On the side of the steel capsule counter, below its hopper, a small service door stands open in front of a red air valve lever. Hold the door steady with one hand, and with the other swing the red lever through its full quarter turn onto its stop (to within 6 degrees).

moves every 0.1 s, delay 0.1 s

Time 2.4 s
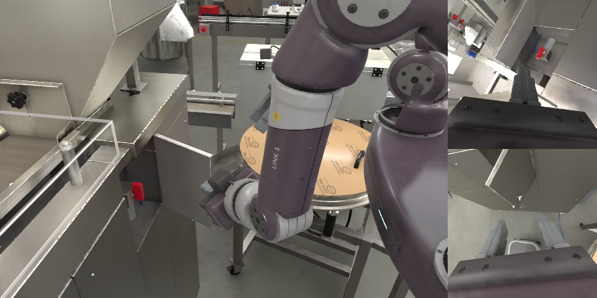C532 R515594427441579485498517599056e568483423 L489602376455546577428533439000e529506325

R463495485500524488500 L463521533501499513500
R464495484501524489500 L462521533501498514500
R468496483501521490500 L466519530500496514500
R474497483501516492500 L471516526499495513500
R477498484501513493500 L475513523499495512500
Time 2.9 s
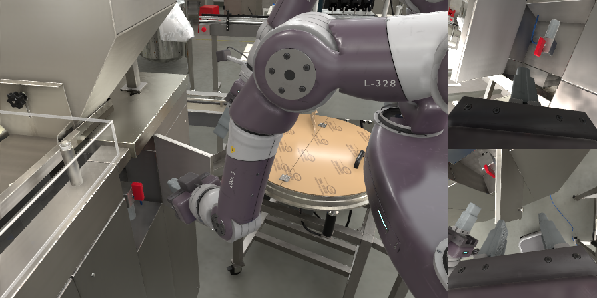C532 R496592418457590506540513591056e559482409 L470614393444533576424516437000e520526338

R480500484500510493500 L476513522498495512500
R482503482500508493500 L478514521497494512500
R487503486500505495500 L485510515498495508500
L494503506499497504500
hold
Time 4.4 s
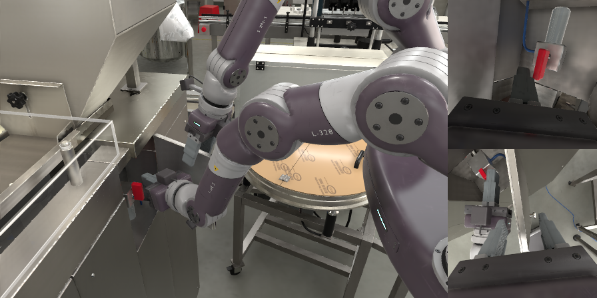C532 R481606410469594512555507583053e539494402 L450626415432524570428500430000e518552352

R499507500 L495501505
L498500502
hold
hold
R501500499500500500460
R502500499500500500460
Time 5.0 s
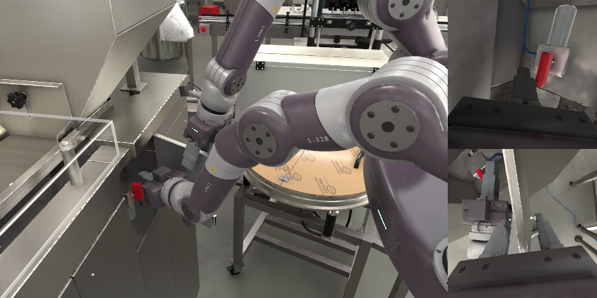C532 R480609410468594512555508583047e537496403 L447627417432524570428500430000e517555353

R502499499500500500460
R501499499500500500484
hold
hold
hold
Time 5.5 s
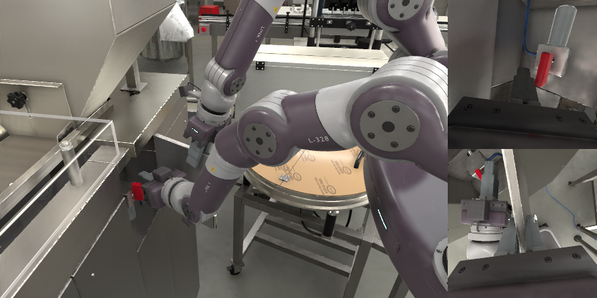C532 R480609411469594513556507583017e536497402 L448627417432524570428500430000e517555353

hold
hold
hold
L501499498
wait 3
L500497494
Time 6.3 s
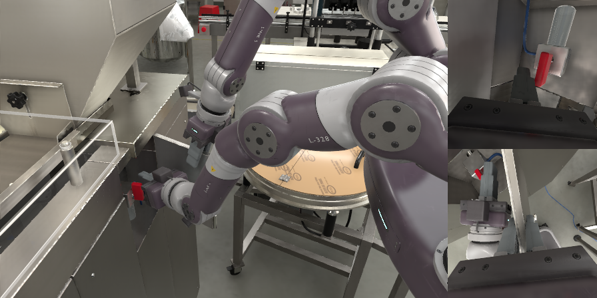C532 R480609411469594514556506583017e536497402 L448627417432524570428500430000e517555353

L499496489
L497496484
L495498481
L494501476
L494504475
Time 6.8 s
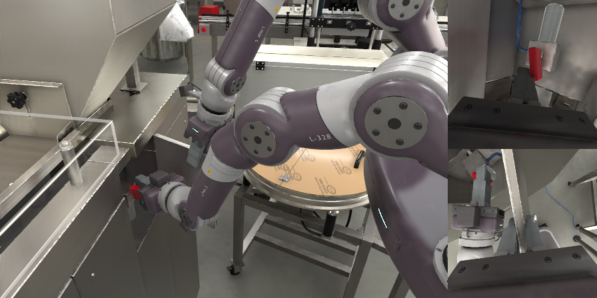C532 R480609411469594513555506583017e536497402 L447626412433524570428500431000e516553350

R500499497 L494508476
L494510479
L496512484
L497513487
L499512490
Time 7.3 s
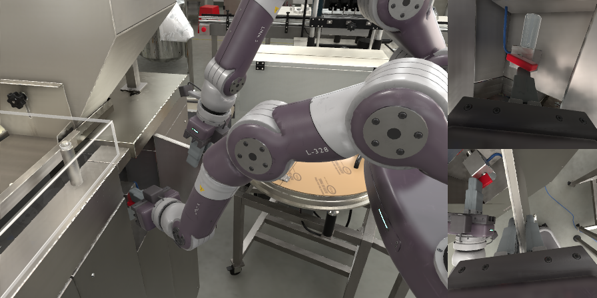C532 R480609411469594514556506583017e536497402 L445630404433523570428500431000e513556345

L500511492
hold
hold
hold
R500499497499500501512 L502505493
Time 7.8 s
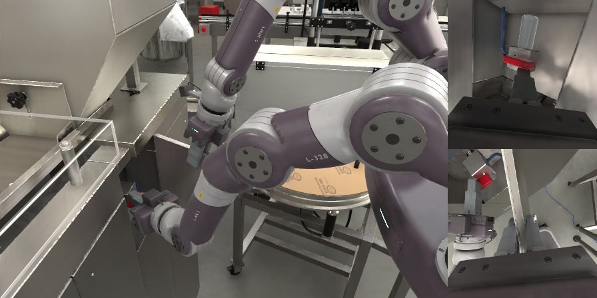C532 R480609411469594513555506583017e536497402 L444630403433521571427500431000e512558344

R500499497499500501540 L503498491
R501499498499500501537 L508491487
L513484485
R503498499 L517483484
R503497499 L519486483500500500519
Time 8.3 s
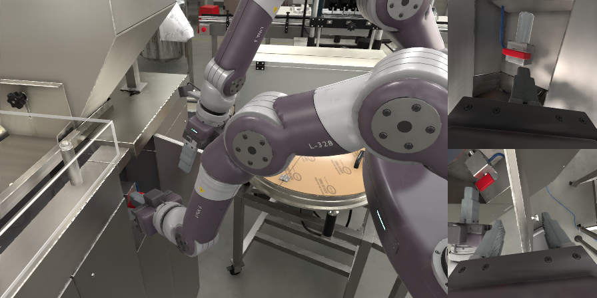C532 R480609410468594513555508583066e537497402 L447626397432524570428500430000e513551343

R505488498 L518489482
R508477497 L517491482500500500530
R512466495 L518492482
R515460494 L519492482500500501523
R514462494 L517493484
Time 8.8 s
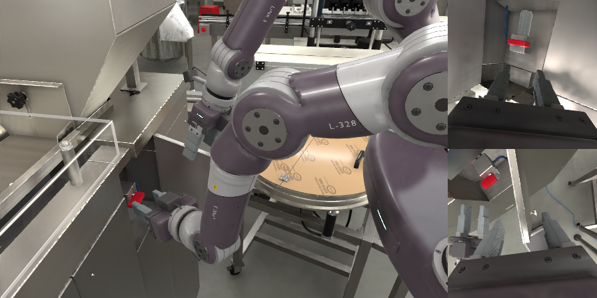C532 R483598409468594512555508583066e543490402 L457622388432525570428500430057e515542339

R512470495 L513494487
R506483497 L507497493
hold
R500500500 L500500500
hold
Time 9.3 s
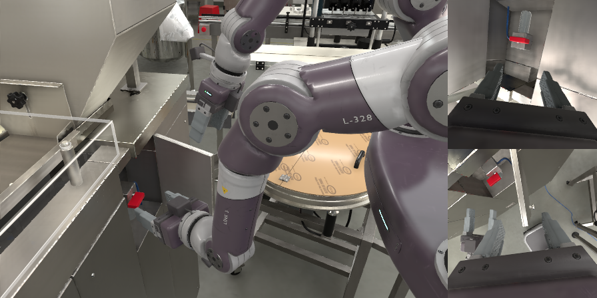C532 R487588407468594512555508583066e553483401 L461620384432524570428500430065e516539336

hold
hold
R503498499 L503499500
R503498499 L503499500
hold
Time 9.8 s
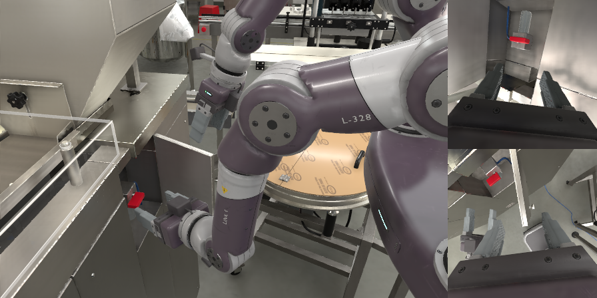C532 R488588407468594512555508583066e553483401 L461620384432524570428500430065e516539336

hold
hold
hold
hold
hold
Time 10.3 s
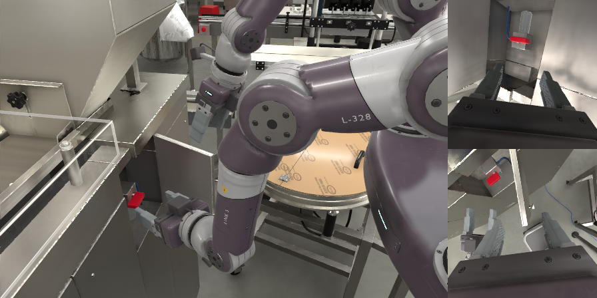C532 R488588407468594512555508583066e554483401 L461620384432524570428500430065e516539336

hold
hold
hold
hold
hold
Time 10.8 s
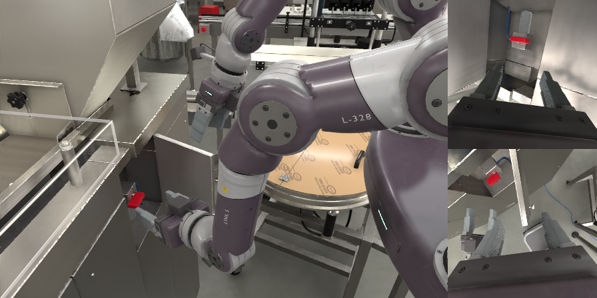C532 R488588407468594512555508583066e554483401 L461620384432524570428500430065e516539336

done
